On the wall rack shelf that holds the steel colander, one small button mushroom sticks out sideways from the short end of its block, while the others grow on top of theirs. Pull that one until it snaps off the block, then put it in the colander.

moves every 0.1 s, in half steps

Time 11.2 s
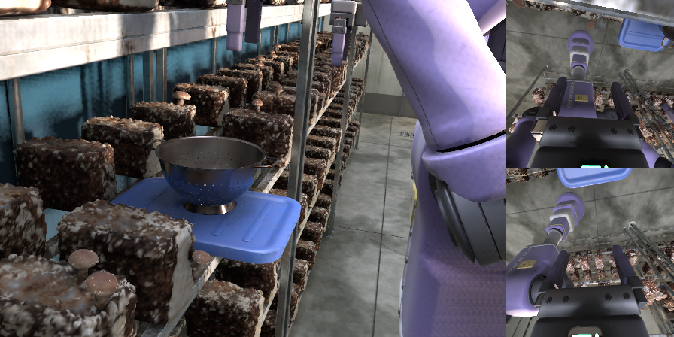C519 R539524478501600501528498596068e594491463 L497512417498600507526494596068e530486365

R504502492 L513518484497500499500
R507508493498498504500
R515528497495498511500 L509518482
R520550501491496516500
R520566501489494520500
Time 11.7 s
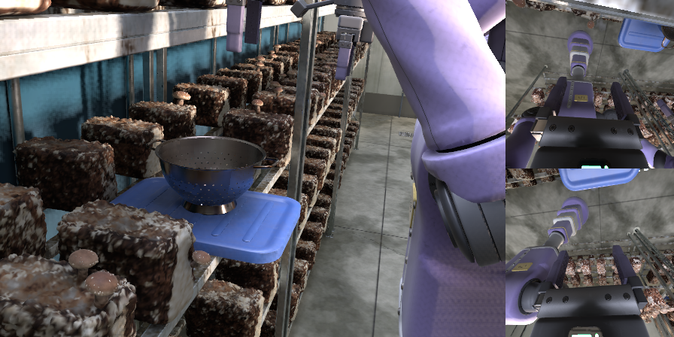C519 R541532479492600496526506596068e600498467 L497513417498600505526495596068e530486365

R508582494486494522500e513570547
R491592487485492520500e499566542
R474592479486492519500
R459588472487494516500
R450584469486494512500
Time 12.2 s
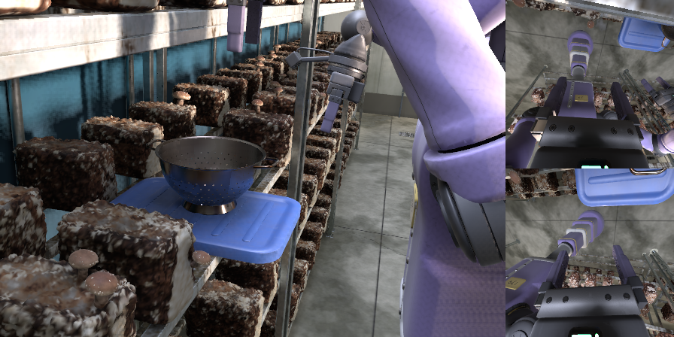C519 R534557475476595481517523596068e605514475 L497513417498600505526495596068e530486364

R445578465486496512500
R445570458488498511500
R442564450490500510500
R439554442492502510500
R438544433496506508494e406666511
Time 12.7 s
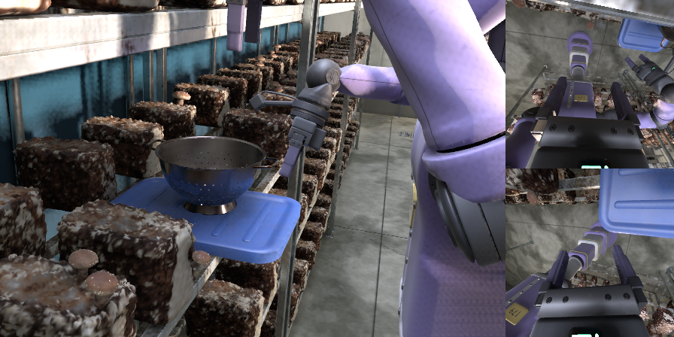C519 R516575463468590471513535593068e590535484 L497513417498600506526495596068e530486365

R438536426502508506500
R435526419508508504487
R439520413511510502500
R445516412515510504494
R454516415521510510500
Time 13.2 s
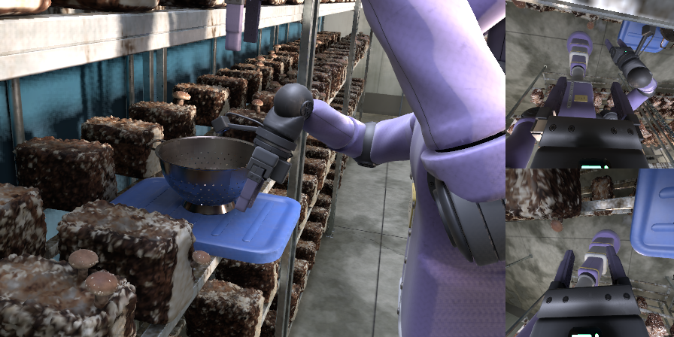C519 R498581441461590483519526595049e562560477 L496513417498600506526495597068e530486364

R465516420525510515493
R474516430527510518500
R483514444526510521500
R488514455523510520500
R490516461522508519500 L513518484496502498500
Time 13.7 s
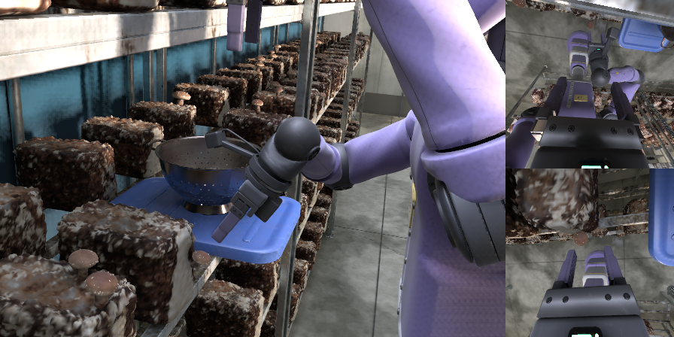C519 R491585426444583508525508597042e546567464 L497513417498600506526495596068e530486365

R493514468520506515500
R498512472515504512500
R501510480510502508500
R502506489
R503502493
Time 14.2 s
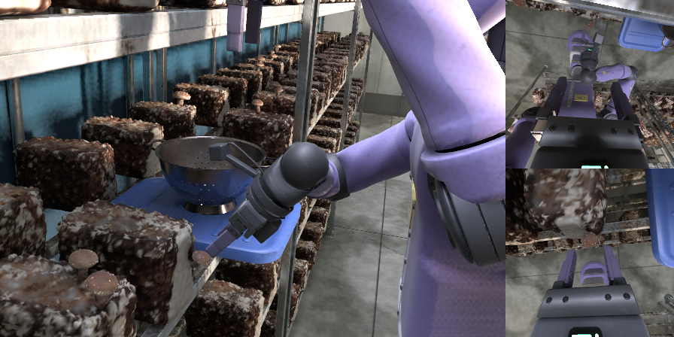C519 R490587422438576517527500596042e542570457 L497513416498600505526495596068e530486365

hold
hold
hold
hold
R495514496
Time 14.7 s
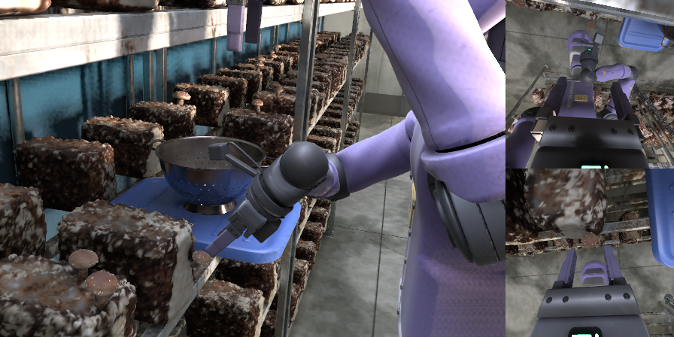C519 R490587422438576517527500596042e542570457 L497513416498600506526495596068e530486365

R484526498502502499500
R480532499
R478534500
R483528500
R490520500
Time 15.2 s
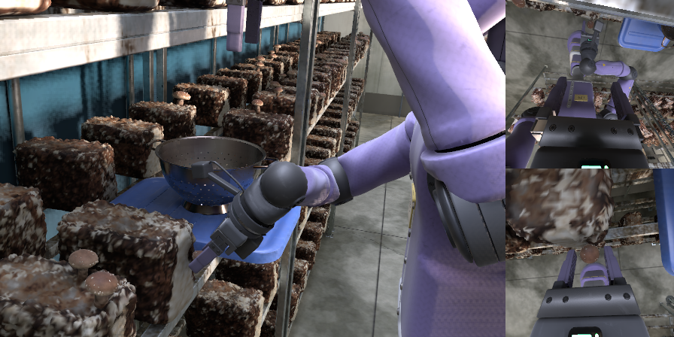C519 R484595424438577518528500596042e543572457 L497513417498600506526495596068e530486365

R498512497
R501504494
hold
R503500493500500500497
hold
hold
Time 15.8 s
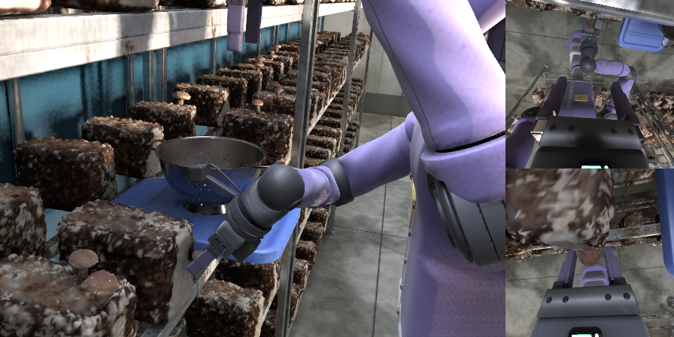C519 R483596424438577518528500596039e544572457 L497513417498600506526495596068e530486365

R504502495500498500497
hold
R504500495502500499497
hold
R503502493500500500497
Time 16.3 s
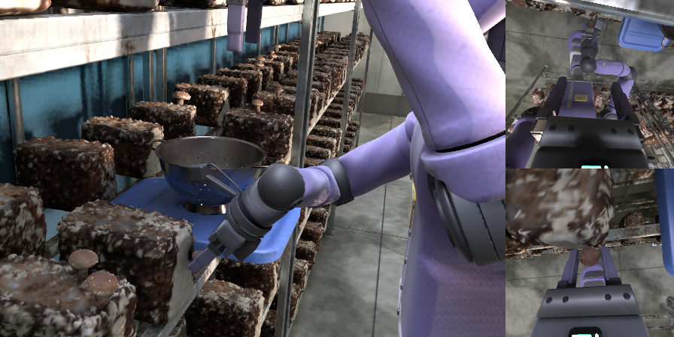C519 R483596424438577518528500596033e544572457 L497513417498600506526495596068e530486365

hold
R504502495502500499497
hold
R504500495500500500497
hold
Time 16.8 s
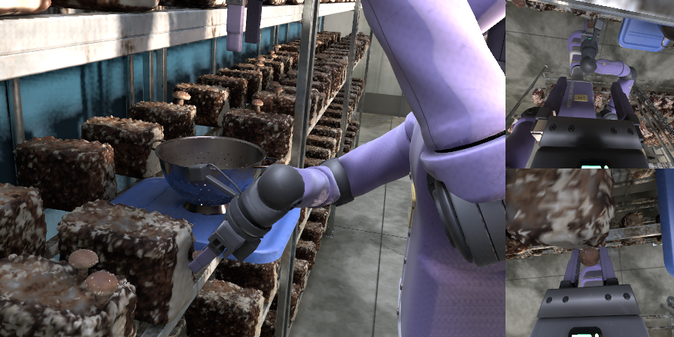C519 R483596424438577518528500596028e544572457 L497513416498600506526495596068e530486365

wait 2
R505500494
R509500492
R513498491
R518498490
R521498488
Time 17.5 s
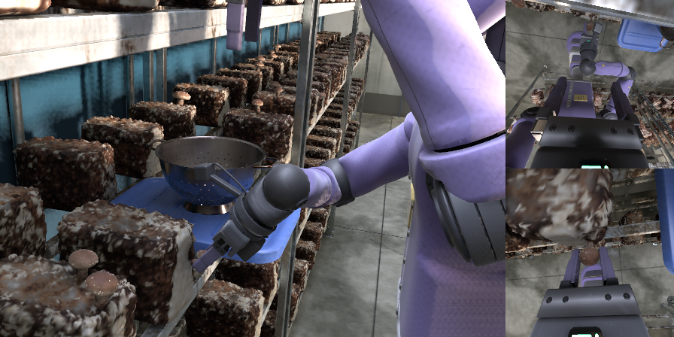C519 R486595423438577518528500596028e544573457 L497512417498600506526495596068e531485364

R519498489
R519498489
R518498488
R514500488
hold
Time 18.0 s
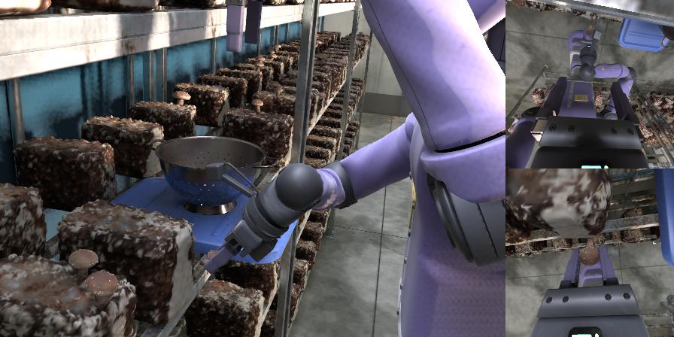C519 R489595422438577518528500596028e545574457 L497513416498600506526495596068e530486365

hold
hold
hold
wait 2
R505502489
hold
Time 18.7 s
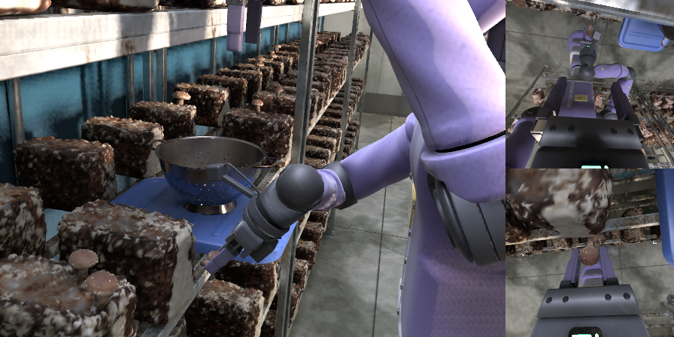C519 R490595421438577518528500596028e545574457 L497513417498600506526495596068e530486365

R504502492
hold
hold
R508506497502494496500
R514510500503486491500
R518512505506478484500
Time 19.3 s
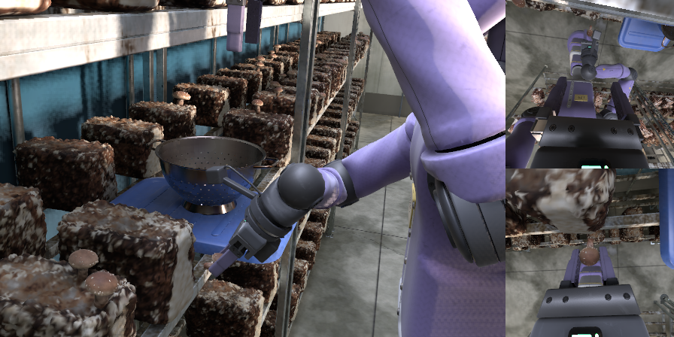C519 R491596422441579514521498598028e546573458 L497513416498600506526495596068e530486365

R520510511508472480500
R518506516507472478500e517464546
R516504520509472477500
R515500529511472478500
R516498535514474478500
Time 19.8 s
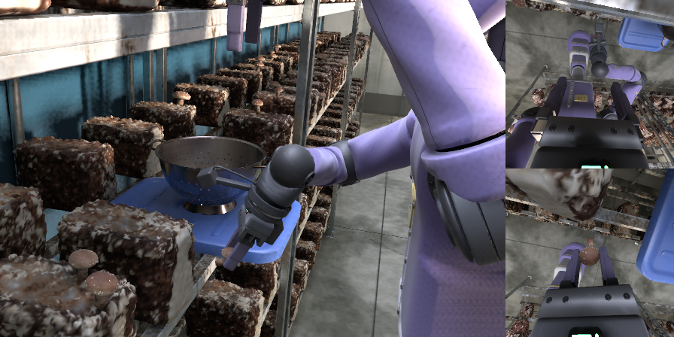C519 R495597430456589508492487599028e549566467 L497513417498600506526495596068e530485364

R523498540517476479500
R526498545517474479500
R527498550515474480500
R527496554516474482500
R526488560519472485500
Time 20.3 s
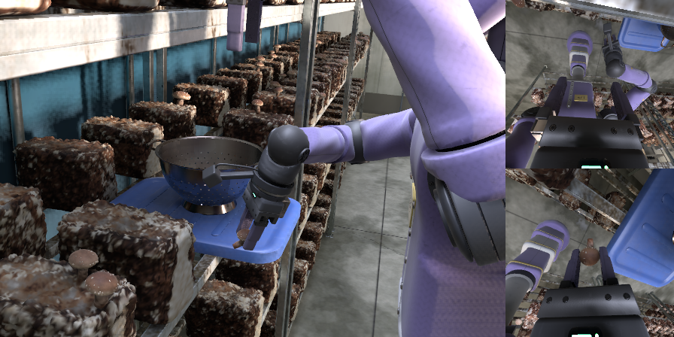C519 R502596446470595513464477590028e555559475 L497513417498600506526495596068e530485364

R523478559520470487500
R514466556519470492500
R504454553519470496500
R494442545520470501500
R487432538518468505500
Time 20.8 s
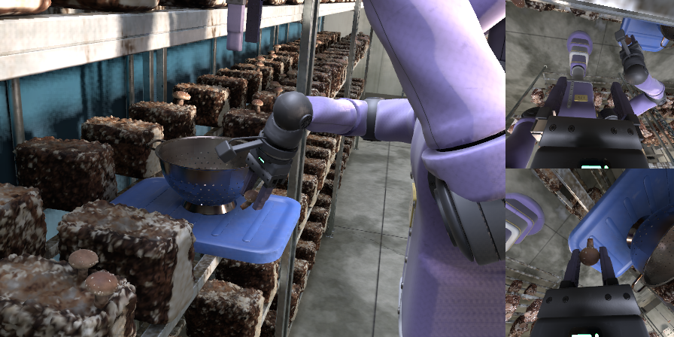C519 R503583462468593521439463570028e563549481 L497513417498600506526495596068e530485364

R483426538518468505500
R480426545519470504500
R477434559521472503500
R472448572523472501500
R470472583523474499500
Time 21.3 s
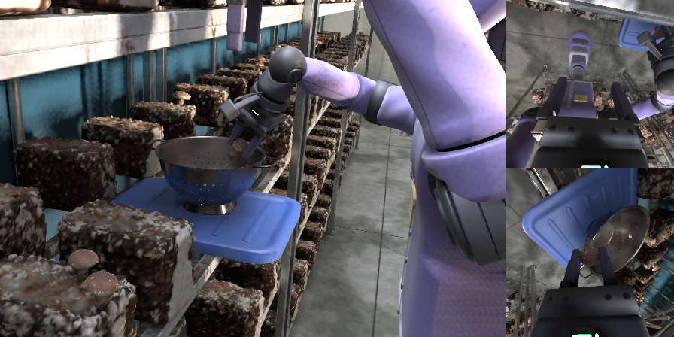C519 R496567478460588527425452545028e566541483 L497513417498600506526495596068e530485364

R470494588523476494500
R476510572520482494500
R483516550515488494500
R493512522
R503506501504498499500
